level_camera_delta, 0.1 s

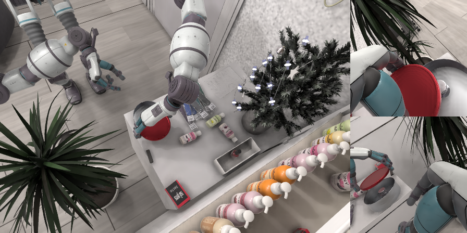R -161 878 532, 84 51 -20, -23 0 -97, 21, tips 21 29 153, 22 87 155, 9 54 93. L 7 863 330, 8 100 1, 86 -7 51, 119, tips 22 19 148, 30 -137 148, 6 -138 149. Camera 932, 10 91 39, 99 -11 0

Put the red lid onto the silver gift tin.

R500500500500500500501t500500500i500500500m500500500 L482504532501500501500t500496501i500505502m500501500
